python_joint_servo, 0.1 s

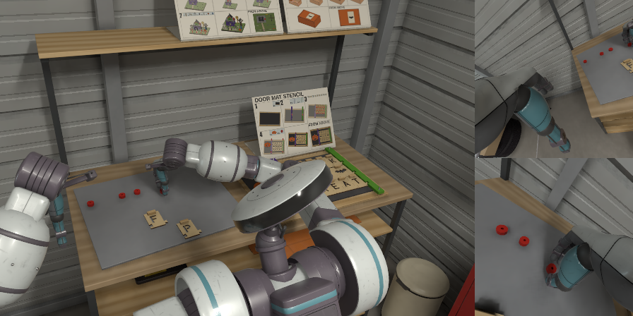R joints 118 20 -75 91 48 -89 67, 860 68 39, -1 -1 -100, 100 -3 -1, 34, tips 21 30 153, 29 85 155, 6 85 154. L joints 29 85 60 130 90 -110 46, 455 476 303, 0 1 -100, -97 -26 0, 119, tips 21 14 152, 30 -130 154, 6 -130 154. Torso joints 281. Base. Camera -449 439 1021, 75 -40 -53, -44 -90 6
right.servo_j([2.056, 0.342, -1.301, 1.582, 0.833, -1.556, 1.167])
right.gripper.move(0.034)
right.move_thumb(0.021, 0.030, 0.153)
right.move_index(0.029, 0.085, 0.155)
right.move_middle(0.006, 0.085, 0.154)
left.servo_j([0.503, 1.486, 1.049, 2.261, 1.572, -1.927, 0.804])
left.gripper.move(0.119)
left.move_thumb(0.021, 0.014, 0.152)
left.move_index(0.030, -0.130, 0.154)
left.move_middle(0.006, -0.130, 0.154)
torso.move(0.281)
base.move(0.000, 0.000, 0.000)

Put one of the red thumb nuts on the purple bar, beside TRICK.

right.servo_j([2.051, 0.341, -1.303, 1.580, 0.827, -1.551, 1.167])
